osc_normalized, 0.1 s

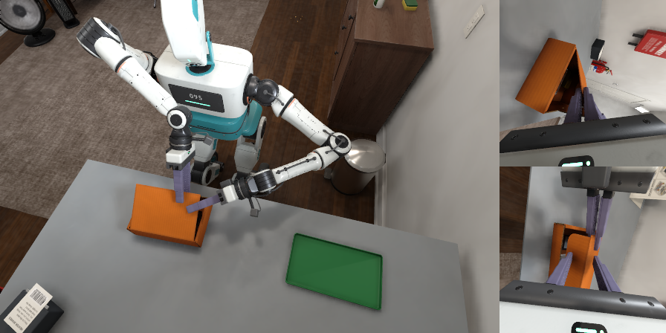R 472 65 138, 61 10 -79, 78 12 62, 52. L 506 107 126, 50 -82 -28, 50 0 87, 7. Base. Camera 731 399 934, -46 -17 -87, -29 96 -3

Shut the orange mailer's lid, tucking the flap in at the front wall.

[0.000, 0.000, 0.000, 0.000, 0.000, 0.000, 0.20, 0.000, 0.000, 0.000, 0.000, 0.000, 0.000, 1.00, 0.000, 0.000, 0.000]
